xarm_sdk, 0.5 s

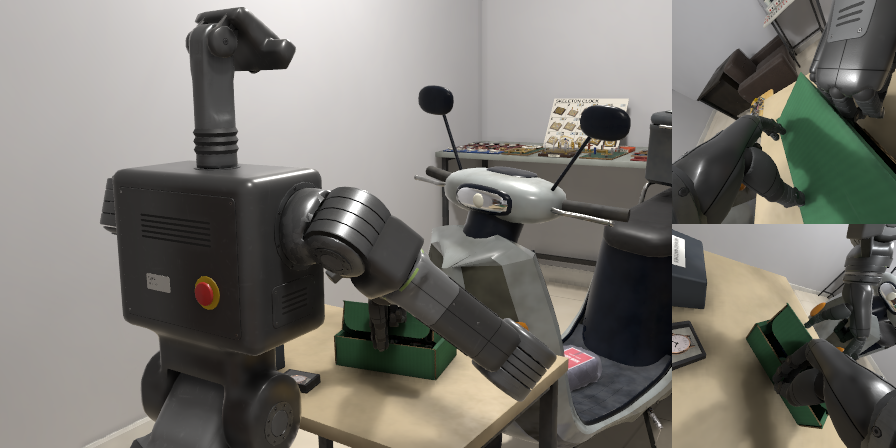R 374 -42 855, -2 -1 -100, 80 60 -2, 0, tips 16 41 124, 24 50 125, 6 49 124, -10 41 61, -21 40 55. L 516 -8 871, 2 -3 -100, -22 98 -4, 89, tips 13 6 124, 24 -100 125, 6 -97 125, -10 -40 66, -21 -39 59. Base. Camera -787 -795 1407, 79 58 -22, 58 -81 -4
right.set_servo_cartesian([373.7, -42.3, 854.9, -179.0, 0.0, 127.2])
right.set_gripper_position(0)
right.move_thumb(15.7, 41.3, 124.2)
right.move_index(23.8, 50.3, 125.2)
right.move_middle(5.9, 48.5, 124.3)
right.move_ring(-9.7, 40.8, 61.0)
right.move_little(-21.0, 39.7, 55.2)
left.set_servo_cartesian([516.3, -8.2, 870.8, -178.0, 0.4, -167.4])
left.set_gripper_position(790)
left.move_thumb(13.0, 5.7, 123.9)
left.move_index(23.6, -99.8, 125.4)
left.move_middle(6.2, -97.3, 125.1)
left.move_ring(-9.9, -40.2, 66.1)
left.move_little(-21.2, -39.4, 59.2)
base.move(0.0, 0.0, 0.0)

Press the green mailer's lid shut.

right.set_servo_cartesian([374.2, -42.2, 854.0, -178.6, -0.2, 127.1])
right.set_gripper_position(3)
right.move_thumb(15.7, 45.9, 122.5)
right.move_index(23.7, 48.5, 124.8)
right.move_middle(6.0, 49.5, 124.5)
right.move_ring(-9.9, 41.0, 61.2)
right.move_little(-20.6, 39.7, 55.1)
left.set_servo_cartesian([474.4, -13.9, 892.1, -178.0, 0.1, -167.4])
left.set_gripper_position(639)
left.move_thumb(15.6, -8.7, 126.0)
left.move_index(23.7, -92.7, 126.4)
left.move_middle(6.2, -90.7, 125.1)
left.move_ring(-9.9, -40.2, 63.6)
left.move_little(-21.2, -39.4, 57.2)
base.move(0.1, -0.1, 0.0)
